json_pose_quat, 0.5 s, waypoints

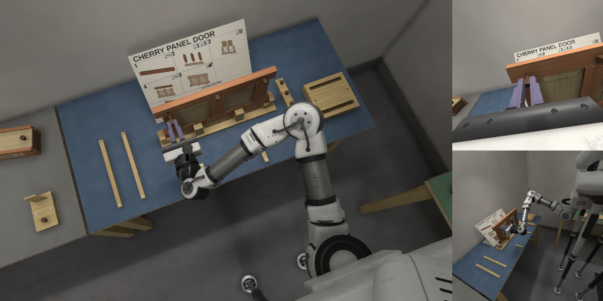R 770 258 267, 99 0 -12, 0 -100 0, 11. Base. Camera 371 227 1228, 26 -10 -96, -35 -94 0
{"arm": {"position": [0.770, 0.258, 0.267], "rotation": [0.002, -0.749, 0.001, -0.663], "gripper": 0.011}, "base": [0.000, 0.000, 0.000]}

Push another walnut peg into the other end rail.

{"arm": {"position": [0.777, 0.259, 0.268], "rotation": [0.003, -0.751, 0.005, -0.660], "gripper": 0.000}}
